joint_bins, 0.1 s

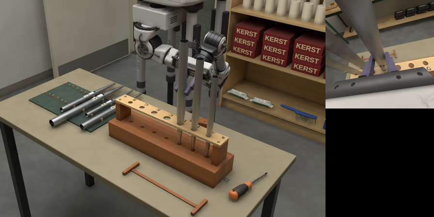R joints -101 74 42 97 91 82 12, 611 460 293, 85 0 -53, 0 -100 0, 30. Torso joints 520. Base. Camera 1604 1139 933, -68 -52 -51, -62 79 1

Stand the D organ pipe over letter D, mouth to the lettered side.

128 128 128 128 128 128 128 101 128 128 128 128
